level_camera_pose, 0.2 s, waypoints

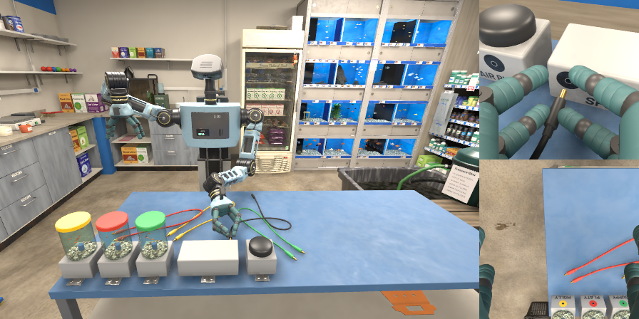R -484 246 928, 0 100 0, 100 0 5, 112, tips 19 -66 131, 19 66 131, -19 66 131, -19 -66 131. L -27 490 613, 33 37 -87, -94 2 -34, 15, tips 19 15 131, 19 -16 131, -19 -15 130, -19 6 126. Base. Camera 1411, 0 35 94, 100 -1 0
R379561482500600500600500505112t500500500i500500500m500500500r500500500 L493622403533537413406502466015t500500500i500500500m500500500r500500500 B500500500

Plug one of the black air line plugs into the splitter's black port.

L493622401533537413406502466015t500501500i500499500m500522489r500485492
